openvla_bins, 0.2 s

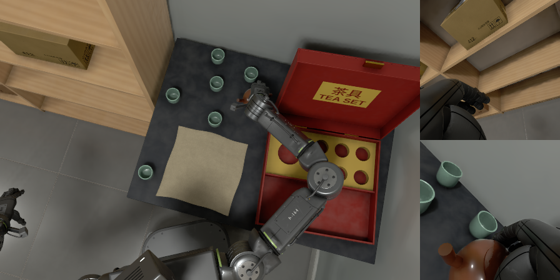R 156 -151 1282, 0 23 97, 18 -96 23, 75, tips 14 -4 105, 18 83 105, 3 84 105, -11 80 102, -24 79 90. L -592 212 1113, 0 23 97, 21 95 -23, 81, tips 13 10 103, 18 -89 104, 3 -90 105, -11 -90 102, -24 -88 86. Base. Camera 1293, 0 -23 -97

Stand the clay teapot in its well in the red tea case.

122 157 106 127 123 106 189 128 128 128 128 128 128 128 128 128 128 128 128 128 128 128 128 128 128 128 128 128 255 128 128 128 128 128 128 128 128 128 128 128 128 128 128 128 128 128 128
